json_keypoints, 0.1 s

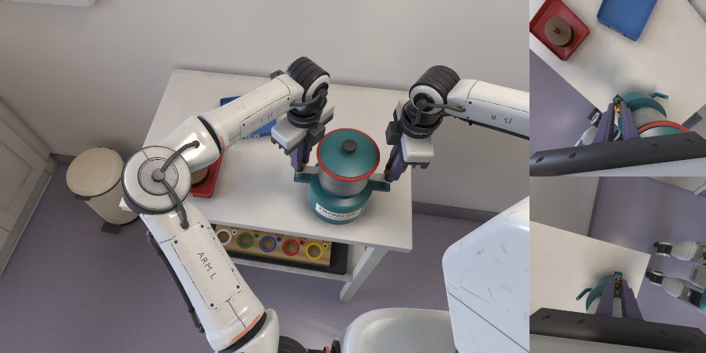R 486 24 168, 0 0 -100, -100 -5 0, 15. L 496 231 169, 1 0 -100, 74 -67 0, 15. Base. Camera 49 233 890, 48 9 -87, 10 -99 -5
{"right": {"points": [486.1, 23.4, 288.2, 503.3, 24.9, 168.2, 468.6, 23.2, 168.2]}, "left": {"points": [495.4, 230.0, 289.2, 509.2, 219.0, 169.2, 483.3, 242.2, 169.1]}, "base": [0.0, 0.0, 0.000]}

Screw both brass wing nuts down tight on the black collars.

{"right": {"points": [485.2, 24.4, 289.3, 509.9, 26.2, 169.2, 460.2, 23.7, 169.3]}, "left": {"points": [494.0, 229.3, 289.2, 501.9, 222.7, 169.2, 487.0, 236.1, 169.2]}}
